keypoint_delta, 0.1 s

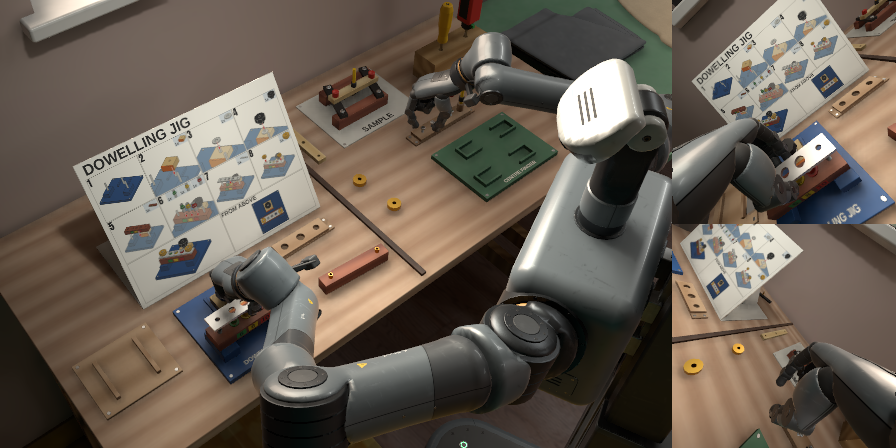R 198 1101 1216, 0 100 0, -91 0 41, 14, tips 17 25 123, 25 67 125, 6 44 75, -13 40 67. L -151 1124 779, -1 100 0, 64 0 -77, 27, tips 17 -24 123, 25 -68 125, 6 -68 125, -13 -42 57. Base. Camera 1226, 1 76 65, 100 -1 0

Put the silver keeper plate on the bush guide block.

R500500500496500502504500498t500499500i500500500m500500500r500500500 L500504499490500514509500491t501488497i499506499m500507498r500501500 B500500500
